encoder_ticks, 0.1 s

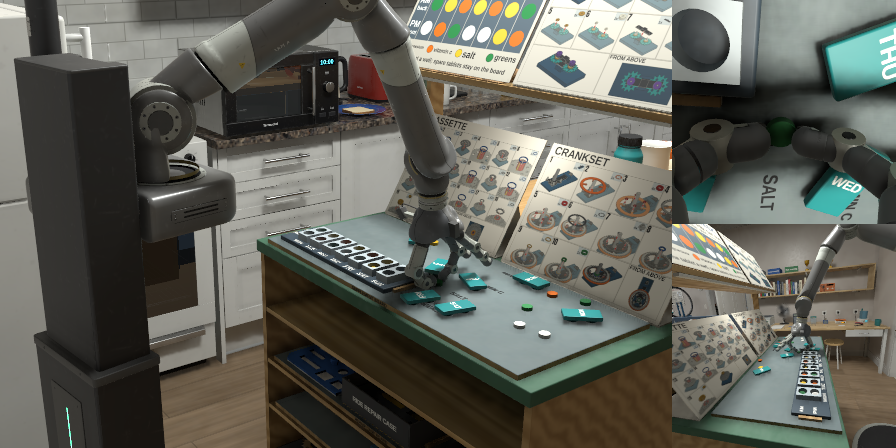R joints 31 52 12 104 -27 22 -5, 593 -193 22, 14 -1 -99, 99 -7 14, 14, tips 0 -22 158, 30 121 160, 0 16 160, -30 121 160. Torso joints 916. Base. Camera -692 -1242 702, 65 69 -32, 73 -69 0
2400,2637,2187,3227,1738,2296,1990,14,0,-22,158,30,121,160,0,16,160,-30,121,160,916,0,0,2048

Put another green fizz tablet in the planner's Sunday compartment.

2400,2609,2191,3243,1744,2310,1993,0,0,-18,156,30,113,166,0,10,157,-30,113,166,916,0,0,2048
